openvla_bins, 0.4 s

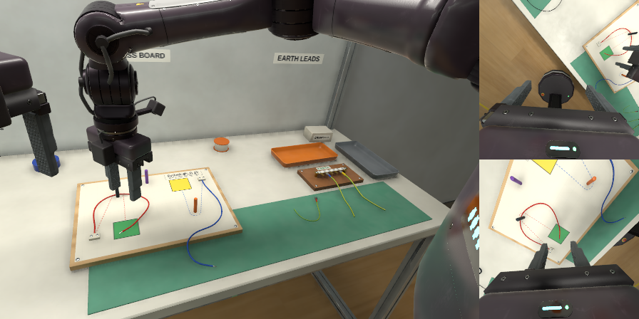R -223 56 566, -11 85 51, 87 33 -37, 45. L -238 32 276, -11 85 51, 39 -44 81, 110. Camera 478, 11 -85 -52

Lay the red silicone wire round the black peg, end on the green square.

done
